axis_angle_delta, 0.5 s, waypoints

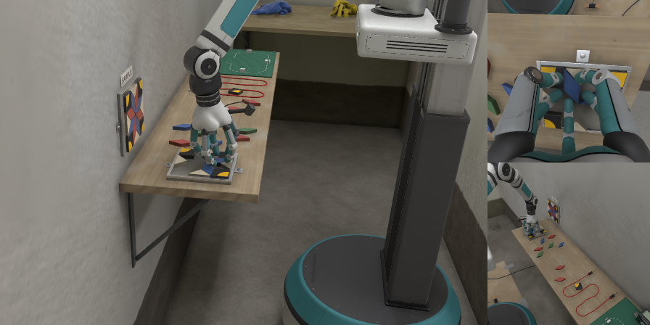R 491 358 33, -15 -11 -98, 73 66 -18, 43, tips 0 -29 146, 28 -9 147, 19 26 147, -16 22 146, -19 -6 146. Base. Camera 238 1623 645, 13 -89 -44, -99 -16 4

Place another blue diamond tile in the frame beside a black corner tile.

position: 1.0 -2.4 1.8; rotation: 0.35 -0.24 0.91 4.6; gripper: 4.2; thumb: 0.0 0.0 0.1; index: 0.0 0.0 -0.1; middle: -0.2 -0.2 -0.1; ring: 0.0 0.1 0.0; little: -0.8 -0.2 0.0
